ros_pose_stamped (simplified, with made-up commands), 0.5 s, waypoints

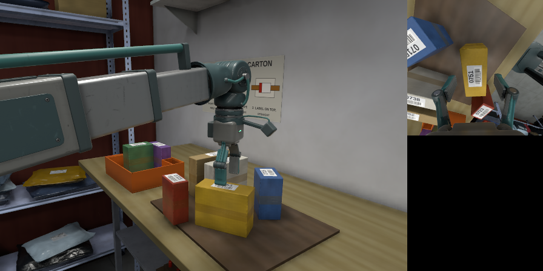R 700 97 989, 0 0 -100, -90 -44 0, 76. Base. Camera 283 -345 1203, 60 77 -19, 79 -61 1
pose: {position: {x: 0.7003, y: 0.0971, z: 0.9888}, orientation: {x: -0.850, y: 0.527, z: -0.001, w: 0.000}}
gripper: {position: 0.0764}
base: {forward: 0.0000, left: 0.0000, turn_left: 0.000}

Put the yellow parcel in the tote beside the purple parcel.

pose: {position: {x: 0.7009, y: 0.0977, z: 0.9518}, orientation: {x: -0.850, y: 0.527, z: -0.001, w: 0.000}}
